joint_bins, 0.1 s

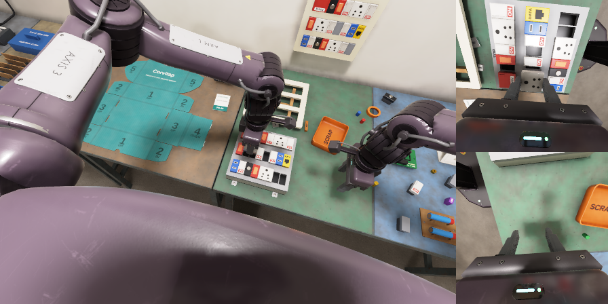R joints 93 48 -123 103 -59 -4 -128, 437 -242 91, 0 1 -100, 100 2 0, 56. L joints 89 16 -115 87 -65 0 -108, 468 46 99, 0 0 -100, -100 0 0, 44. Torso joints 840. Base. Camera 118 14 711, 44 14 -89, 30 -95 0

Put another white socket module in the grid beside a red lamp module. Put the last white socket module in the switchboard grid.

128 129 128 128 128 128 127 129 128 127 128 127 128 128 128 79 128 128 128 128
